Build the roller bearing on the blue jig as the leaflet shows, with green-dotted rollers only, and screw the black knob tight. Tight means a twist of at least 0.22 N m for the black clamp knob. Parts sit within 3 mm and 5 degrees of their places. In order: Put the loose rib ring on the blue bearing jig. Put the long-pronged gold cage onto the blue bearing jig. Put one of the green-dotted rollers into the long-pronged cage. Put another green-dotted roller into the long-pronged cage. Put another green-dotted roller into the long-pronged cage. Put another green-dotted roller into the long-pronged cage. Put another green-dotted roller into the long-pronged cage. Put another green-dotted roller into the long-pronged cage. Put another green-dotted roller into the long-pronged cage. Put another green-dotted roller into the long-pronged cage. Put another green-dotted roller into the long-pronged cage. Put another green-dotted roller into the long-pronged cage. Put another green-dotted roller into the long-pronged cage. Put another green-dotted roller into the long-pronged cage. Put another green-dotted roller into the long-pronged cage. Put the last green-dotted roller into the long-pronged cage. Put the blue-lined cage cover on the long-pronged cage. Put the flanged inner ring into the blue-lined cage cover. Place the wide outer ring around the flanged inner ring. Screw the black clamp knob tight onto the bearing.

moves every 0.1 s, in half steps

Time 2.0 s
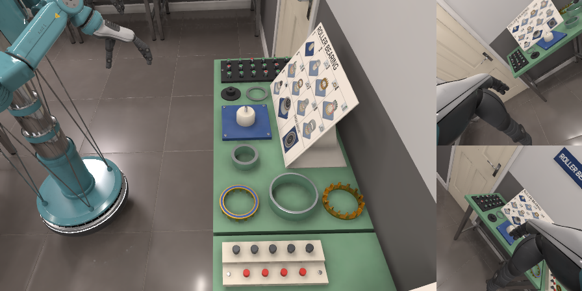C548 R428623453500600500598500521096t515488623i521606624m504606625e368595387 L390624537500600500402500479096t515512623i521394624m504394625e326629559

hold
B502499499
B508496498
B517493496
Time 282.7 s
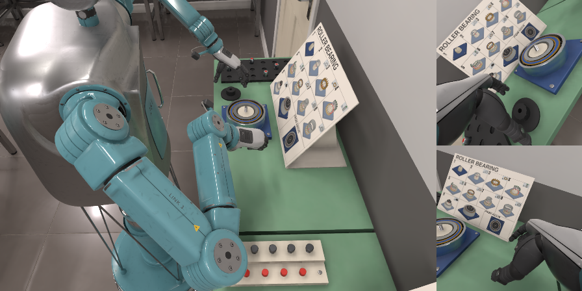C548 R514660399500590543600500500050t515503624i515591625m506544574e492631306 L505676495500600500403500526096t515512623i521396625m504395625e430592538

L500508500t500495501i500506501m500507500
L500524500t500490501i500511501m500511500
L501534499499500501500t500486501i500510500m500512500
L503532500t500488500i500506499m500512500
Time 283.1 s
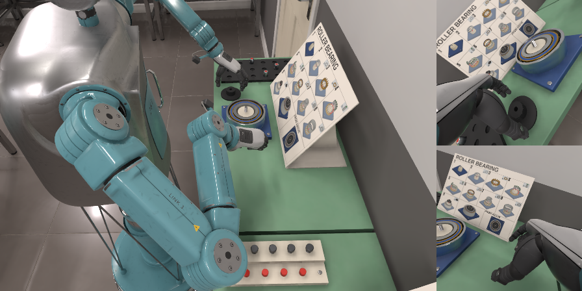C548 R514660399500590543600500500050t515503624i515591625m506544574e492631306 L505681495500600500403500526077t515499625i521408626m504407625e432593538

L501530501t500489500i500507499m500512500
L500528500t500489500i500510500m500511500
L499522499t500495500i500510500m500505500
Lt500496500i500504500m500503500
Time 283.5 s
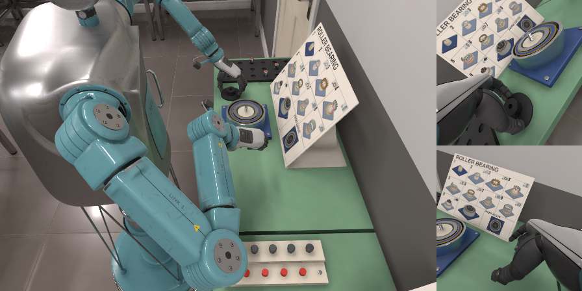C548 R514660399500590543600500500050t515503624i515591625m506544574e492631306 L505686495500600500403500526056t515489625i521418626m504418625e434596537

L500502500t500499500i500500499
Lt501493499i500503499m500504499
Lt500497500i500505500m500505500
Lt500496500i500505500m500505500
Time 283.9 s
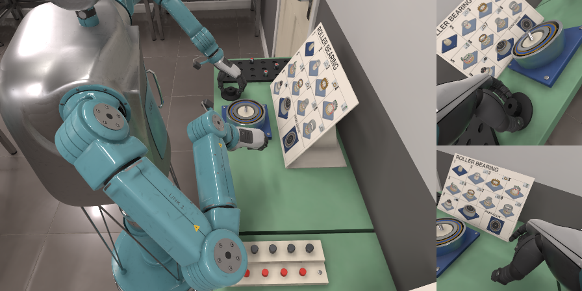C548 R514660399500590543600500500050t515503624i515591625m506544574e492631306 L505686495500600500403500526047t515484624i521422625m504423625e434596537

Lt500496500i500504500m500504500
Lt500496500i500504500m500505500
Lt500496500i500504500m500505500
Lt500496500i500504500m500505500
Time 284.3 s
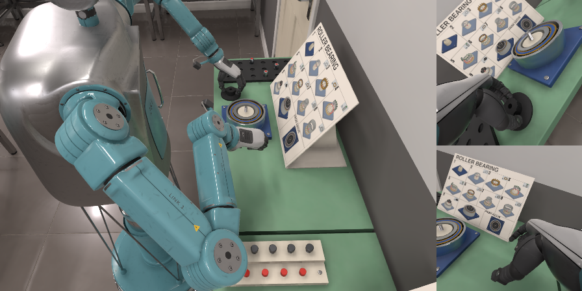C548 R514660399500590543600500500050t515503624i515591625m506544574e492631306 L505686495500600500403500526037t515480624i521427625m504429625e434596537

Lt500496500i500504500m500505500
Lt500496500i500504500m500505500
Lt500496500i500504500m500502500
Lt500501500i500504500m500499500
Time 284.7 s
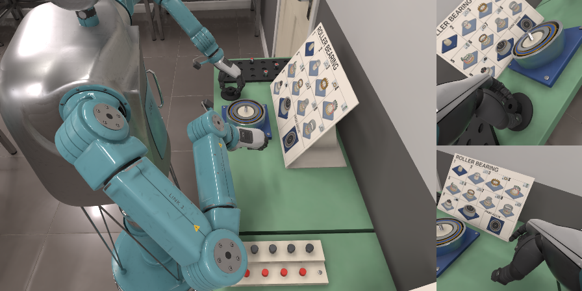C548 R514660399500590543600500500050t515503624i515591625m506544574e492631306 L505686495500600500403500526031t515478625i521431625m504432626e434596537

Lt500497499i500501500m500502499
Lt500489498i500505499m500505499
Lt501485497i500506498
Lt501488498m500504499
L500490500t501488497i500506498m500505498
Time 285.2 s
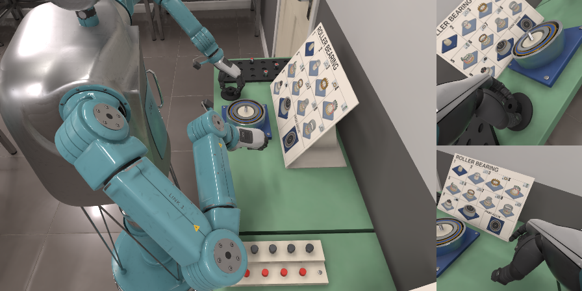C548 R514660399500590543600500500050t515503624i515591625m506544574e492631306 L505686495500600500403500526029t516476624i521432625m504432626e434596537

L500470500
L501444499
R500500500499500499500 L500422494
L506416479500498500500t501486497i500508498m500506498
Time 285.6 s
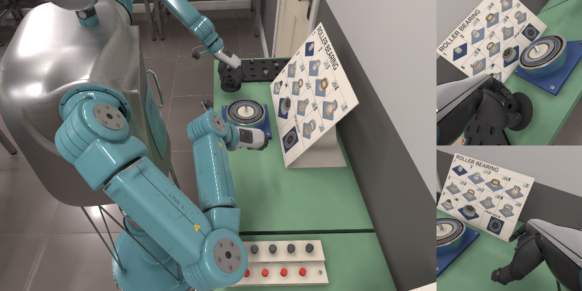C548 R514660399500591542600500500050t515503624i515591625m506544574e492631306 L505674495500600500403500526029t516476624i521432625m504432625e430592538

L512422460500492500500t501484496i500509498
L518442442501484501500t501483496i499510498m500507498
L520466432501474501500
L522484428500468500500
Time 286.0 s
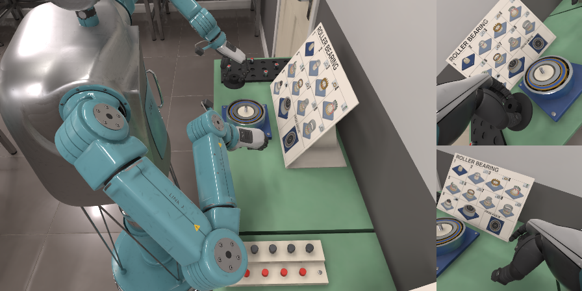C548 R514660399500591542600499500050t515503624i515591625m506544574e492631306 L509663483499600500401499512028t516476624i521432625m504432625e436590537

L523494426499464499500
L523498424499464499500e609508460
L523500424500464500500
L523500424500464500500
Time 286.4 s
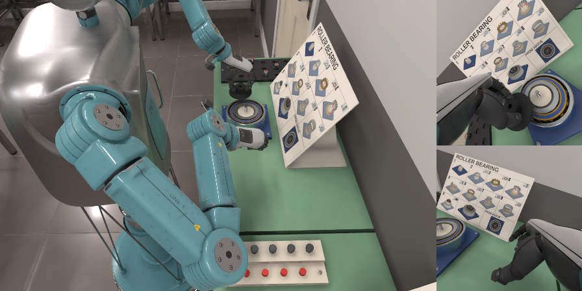C548 R514660399500591542600499500050t515503624i515591625m506544574e492631306 L513663467500600500401500486028t516476624i521432625m504433625e457592530

L522500425500464500500
L518504436500468500500
L513510451500478500500
L507512472500488500500
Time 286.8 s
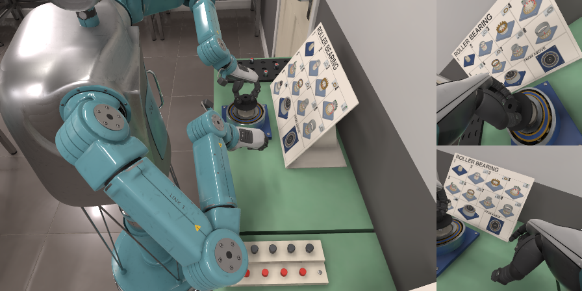C548 R514660399500591542600499500050t515503624i515591625m506544574e492631306 L517664454500600499406499467028t516476624i521432625m504433625e475597516

R500500500 L504508489
hold
hold
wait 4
L501502499503500497500
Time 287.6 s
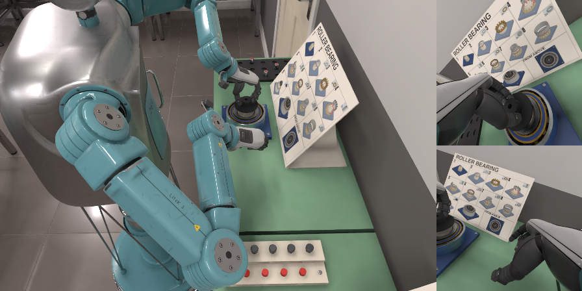C548 R514660399500591542600499500050t515503624i515591625m506544574e492631306 L517665454500600500406500466028t516476624i521432625m504433625e476598515

L500506497
L499510499504500499500t500483495e508500491
L500510500
L501508501
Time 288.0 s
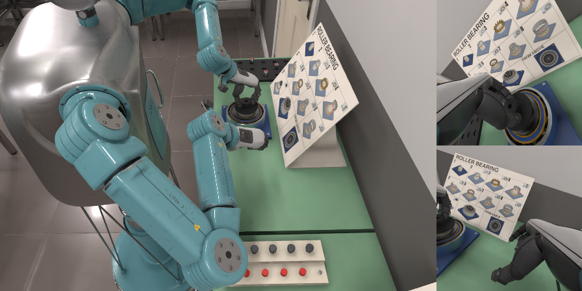C548 R514660399500591542600499500050t515503624i515591625m506544574e492631306 L517667454501600502406502466028t515475624i521432625m504432625e477598513

L500510500
hold
hold
hold
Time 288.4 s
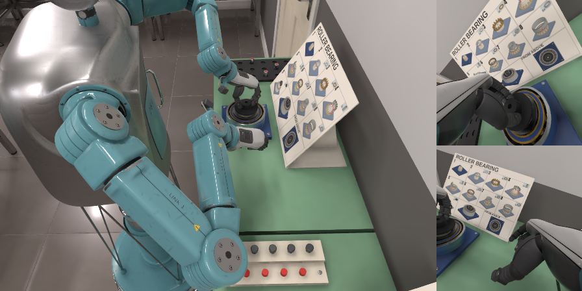C548 R514660399500591542600499500050t515503624i515591625m506544574e492631306 L517668454501600502406502466028t515476624i521432625m504432625e477599513

hold
hold
L500502500500514500500
L500504500500530500500
L499504501499538499500
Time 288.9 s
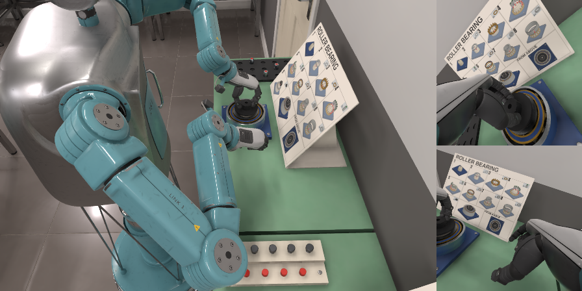C548 R514660399500591542600499500050t515503624i515591625m506544574e492631306 L517668454501600502402502479028t515476624i521432625m504432625e476599515

L499504501499540499500
L500504500500540500500e479484521
L500506500500538500500
L500504500499538501500
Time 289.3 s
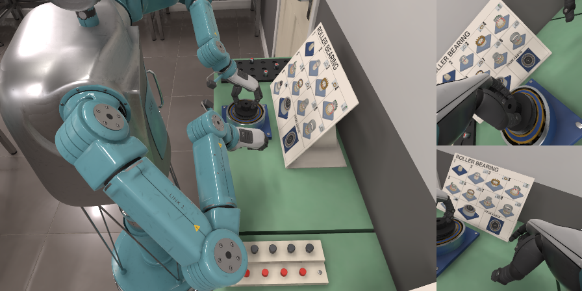C548 R514660398500591542600499500050t515503624i515591625m506544574e492631306 L517670454502600501400502507028t515476624i521432625m504432625e471596520

L500504500499538501500
L501504501500538500500
L501506501500536500500t500488497i500508498m501506498e487484512
L501506501500524500500t500496499i500503499m500502499
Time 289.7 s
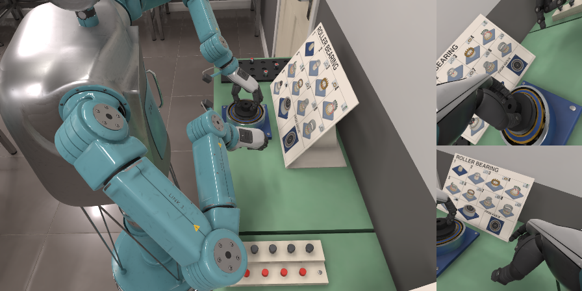C548 R514660398500591542600499500050t515503624i515591625m506544574e492631306 L517670454502600501406502533029t515477624i521433625m504433625e467593523

Lt500501500i500499500m500499500
Li500498500m500498500
R500500500 Lt500501500i500497500m500497500
Lt500502500i500497500m500497500
Lt500506500i500494500m500493500
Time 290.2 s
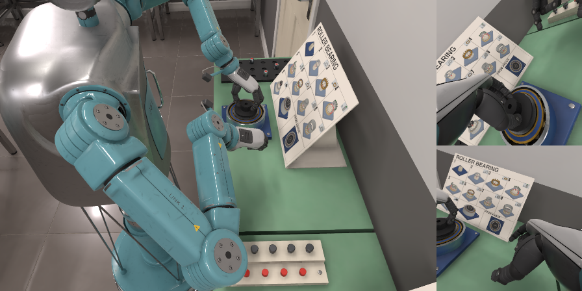C548 R514660398500591542600499500050t515503624i515591625m506544574e492631306 L517670454502600501406502535033t516478624i521429625m504430625e467592524

Lt499513500i500489500m500488500
Lt499518500i500488500m500487500
Lt499518500m500492500
Lt499514500
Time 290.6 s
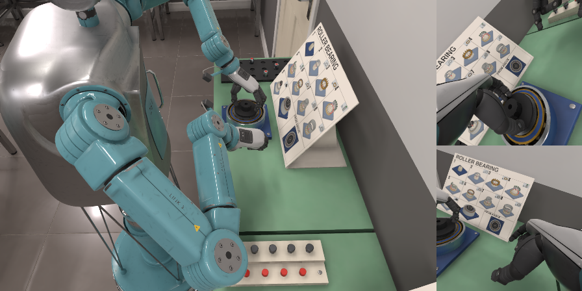C548 R514660398500591542600499500050t515503624i515591625m506544574e492631306 L517670454502600501406502535061t515493624i521417625m504416625e467592524

Lt500505500
L499502501499498499500t500495500
L499500501495498491500t500493500
L499496501493498483500t500494500m500499500
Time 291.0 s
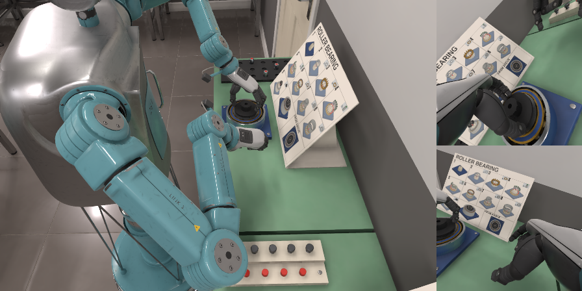C548 R514660398500591542600499500050t515503624i515591625m506544574e492631306 L517670454505600499406505534064t515494624i521416625m504416625e465594525

L500494500490500477500t500496501
L504494504490500477500t501496501
L517498519492500485500
L536502532t501495500
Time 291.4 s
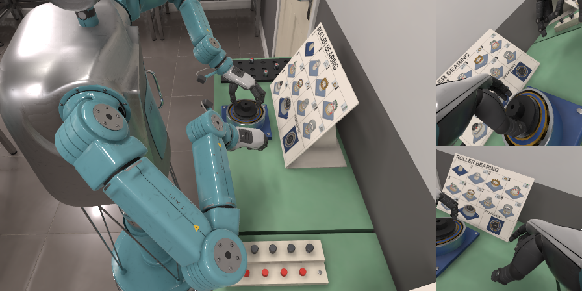C548 R514660398500591542600499500050t515503624i515591625m506544574e492631306 L518668455518598493408519534065t516495624i521416625m504415625e459598528

L552504526e509492495
L560504511t500489500e525492486
L558504484t503487501e540500476
L549502462t507487501e547506469
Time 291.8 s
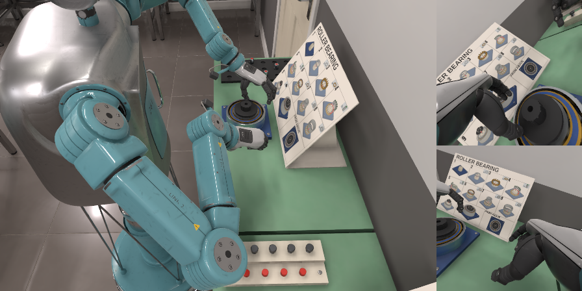C548 R514660399500591542600499500050t515503624i515591625m506544574e492631306 L529669459519598494408520534063t507494623i521416625m504415625e463596526

L528502444t511489501e548514463
L507500435e540516467
L482500441499498499500t512502501e525516478
L465500454t508507501e514518485
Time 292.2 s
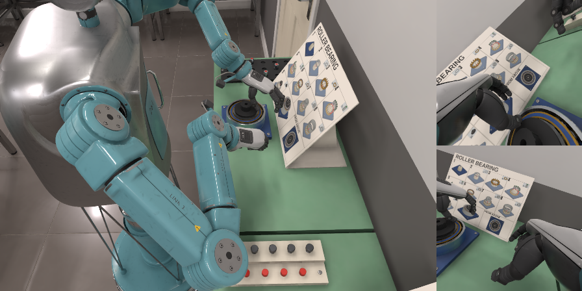C548 R514660398500591542600499500050t515503624i515591625m506544574e492631306 L532669447519598493408521534049t516480624i521416625m504415625e471598520

L451500471t505509501e499516499
L444502488t502510500e485514510
L447504512t500510500e470508521
L453506531t498510500e458502531
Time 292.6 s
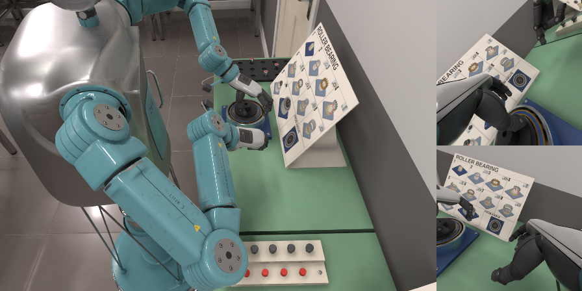C548 R514660398500591542600499500050t515503624i515591625m506544574e492631306 L522668444520598493408521533056t522487624i521416625m504415625e468600522

L470506548t496509500e451494538
L491506556t495508500e453490534
L515506556t494506500e466488522
L532508549t494504500e481486514
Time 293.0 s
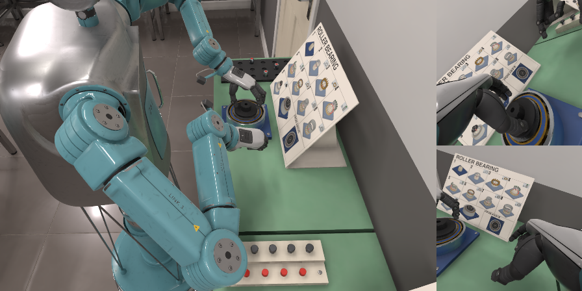C548 R514660398500591542600499500050t515503624i515591625m506544574e492631306 L519668454519598493408521533064t519495624i521416625m504415625e459598528

L548508533t494501500e503490500
L557508513t495497500e522494489
L556508488t497494500
L547508469t500492500
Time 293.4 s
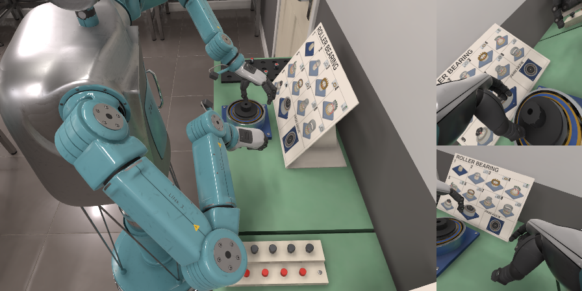C548 R514660399500591542600499500050t515503624i515591625m506544574e492631306 L529668458519598494408520533068t509498624i521416625m504415625e463595526

L529508451t504492501
L509506444t507493501
L486506445t508496501
L469506453t508499501e515518484
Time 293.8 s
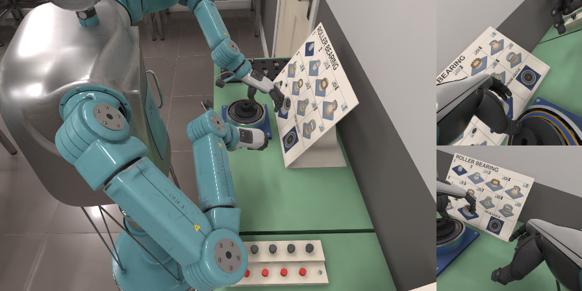C548 R514660398500591542600499500050t515503624i515591625m506544574e492631306 L532669448519598494408520534056t511487624i521416625m504415625e471598520

L451506469t507502500e500516497
L444506488t506503500e485516510
L445506511t505504500e470512524
L454506530t504505500e458504531
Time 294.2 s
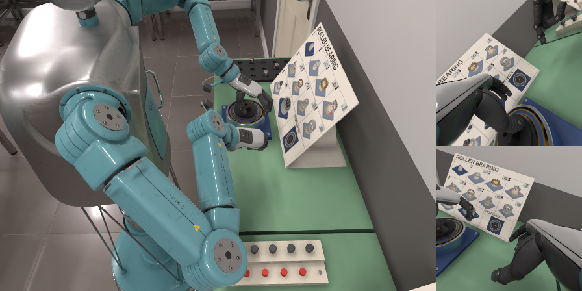C548 R514660398500591542600499500050t515503624i515591625m506544574e492631306 L522669445520598493408521533056t517486624i521416625m504415625e468600521

L469506546t502506500e451496535
L484506551t500507500
L496506538t498507501
Lt496506501
